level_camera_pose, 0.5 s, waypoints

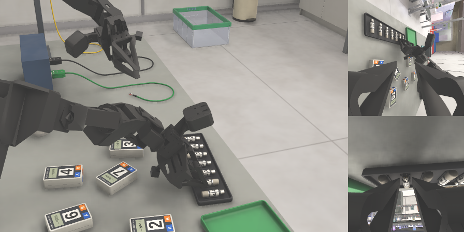R 69 540 668, 67 73 13, -19 -1 98, 19. L -79 392 856, 47 47 -75, 5 -86 -51, 30. Camera 561, 1 51 86, 100 -2 0
R517635417567573513481499598019 L480598464547547425505414449030

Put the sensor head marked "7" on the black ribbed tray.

R517633416567573512482500598019
